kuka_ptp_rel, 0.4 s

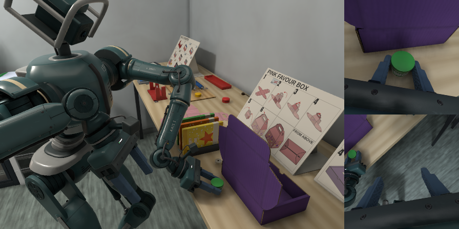R joints 108 71 -91 133 -99 79 53, 420 -244 227, 49 9 -87, 17 -99 0, 76. L joints 90 -3 -129 90 33 -85 -48, 539 12 22, 84 24 -49, 27 -96 -1, 42. Torso joints 351. Base. Camera 642 -569 588, -35 82 -46, 93 38 -4

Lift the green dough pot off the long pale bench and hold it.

R: PTP_REL {A1 0.02, A2 0.06, A3 0.02, A4 0.08, A5 0.00, A6 0.01, A7 0.03}
L: PTP_REL {A1 1.28, A2 0.24, A3 1.00, A4 2.18, A5 0.86, A6 -1.51, A7 -0.08}
L: GRIP(32.4)
